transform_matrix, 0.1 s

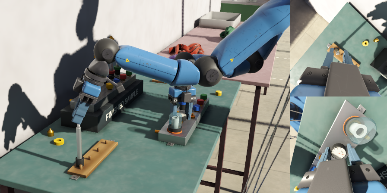R 435 147 61, 0 0 -100, 74 67 0, 54. L 660 548 183, 35 20 -91, 50 -86 0, 32. Base. Camera 109 1485 655, 31 -88 -35, -94 -35 3
right matrix: -0.672 0.741 0.000 0.435 0.741 0.672 0.003 0.147 0.002 0.002 -1.000 0.061; gripper: 0.054
left matrix: 0.789 0.504 0.351 0.660 0.461 -0.864 0.204 0.548 0.406 0.001 -0.914 0.183; gripper: 0.032
base: 0.000 0.000 0.000

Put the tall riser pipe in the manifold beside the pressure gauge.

right matrix: -0.883 0.470 0.000 0.435 0.470 0.883 0.003 0.146 0.002 0.002 -1.000 0.060
